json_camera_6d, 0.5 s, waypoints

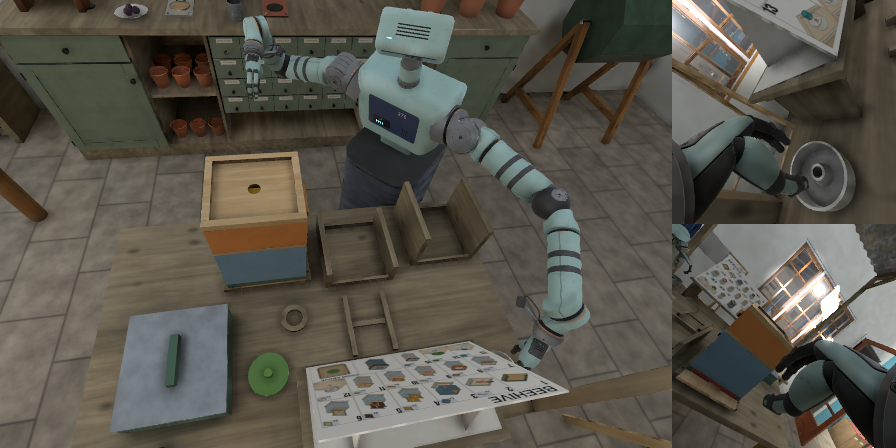R -252 -405 1024, -9 89 45, 1 45 -89, 30, tips 13 18 105, 21 61 105, 5 60 105. L 460 359 858, -8 56 82, 48 -70 53, 44, tips 13 -11 105, 20 -68 105, 5 -67 105. Base. Camera 985, 8 -56 -82
{"right": {"position": [-0.252, -0.405, 1.024], "rotation": [0.996, 0.074, 0.047, 0.009, 0.448, -0.894], "gripper": 0.030, "thumb": [0.013, 0.018, 0.105], "index": [0.021, 0.061, 0.105], "middle": [0.005, 0.060, 0.105]}, "left": {"position": [0.460, 0.359, 0.858], "rotation": [-0.875, -0.436, 0.211, 0.477, -0.702, 0.529], "gripper": 0.044, "thumb": [0.013, -0.011, 0.105], "index": [0.020, -0.068, 0.105], "middle": [0.005, -0.067, 0.105]}, "base": [0.000, 0.000, 0.000]}

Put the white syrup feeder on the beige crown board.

{"right": {"position": [-0.251, -0.404, 1.024], "rotation": [0.996, 0.074, 0.046, 0.008, 0.451, -0.893], "gripper": 0.031, "thumb": [0.013, 0.018, 0.105], "index": [0.021, 0.060, 0.105], "middle": [0.006, 0.061, 0.106]}, "left": {"position": [0.457, 0.394, 0.903], "rotation": [-0.969, -0.237, 0.067, 0.233, -0.792, 0.564], "gripper": 0.044, "thumb": [0.013, -0.010, 0.105], "index": [0.020, -0.068, 0.105], "middle": [0.005, -0.067, 0.105]}, "base": [0.000, 0.000, 0.000]}
